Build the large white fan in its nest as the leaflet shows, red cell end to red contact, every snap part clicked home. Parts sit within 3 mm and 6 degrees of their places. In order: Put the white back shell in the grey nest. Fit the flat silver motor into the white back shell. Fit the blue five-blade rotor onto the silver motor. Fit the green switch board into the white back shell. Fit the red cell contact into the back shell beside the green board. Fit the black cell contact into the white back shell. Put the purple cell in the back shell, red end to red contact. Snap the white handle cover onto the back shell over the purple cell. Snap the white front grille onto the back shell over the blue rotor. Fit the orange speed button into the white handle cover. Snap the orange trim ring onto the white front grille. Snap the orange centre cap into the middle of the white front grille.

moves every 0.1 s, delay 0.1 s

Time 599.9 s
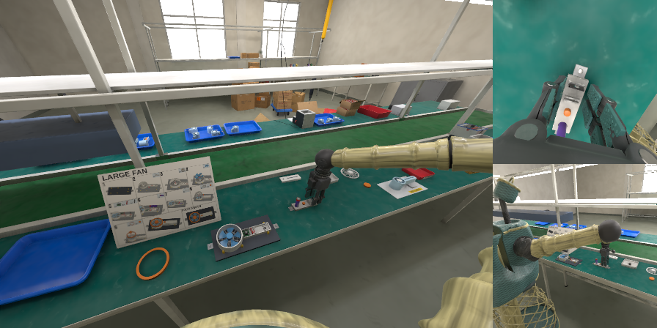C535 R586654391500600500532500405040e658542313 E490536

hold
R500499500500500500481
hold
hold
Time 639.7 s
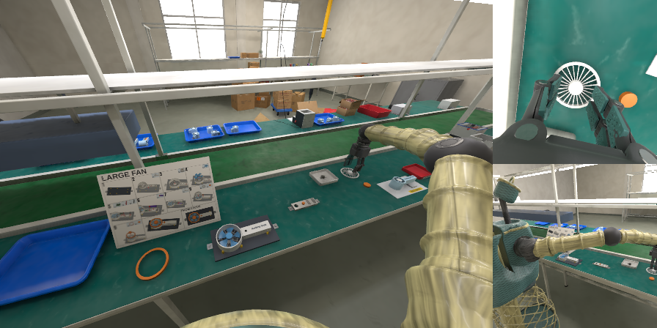C535 R666650452500600500531500405056e639560339 E490536

hold
hold
hold
R500507499500500500488
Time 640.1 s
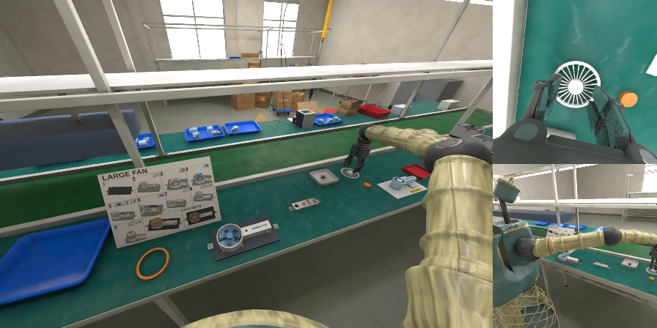C535 R667650452500600500531500405056e640560339 E490536

R500513498
R500515498
R499512499
R499508499
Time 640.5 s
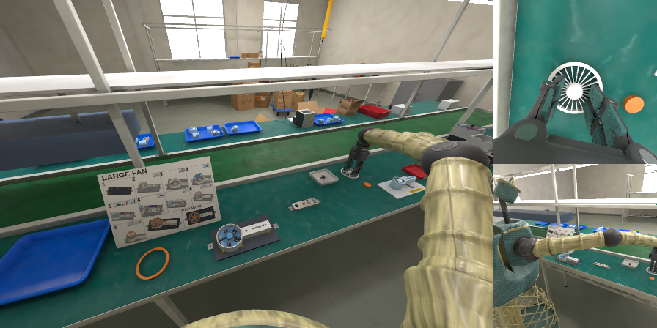C535 R667656451500600500531500405044e639563340 E490536

hold
hold
hold
hold
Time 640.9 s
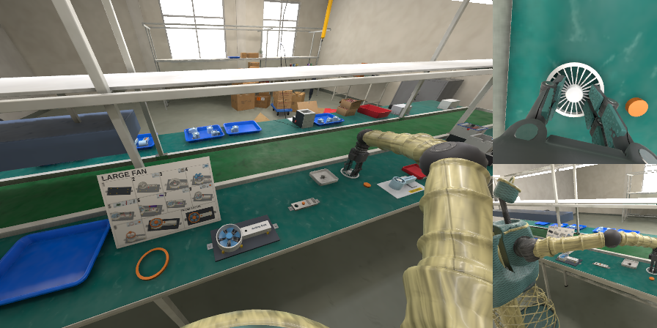C535 R666657451500600500531500405044e639563340 E490536

R498499500500500500474
hold
R499499499
hold
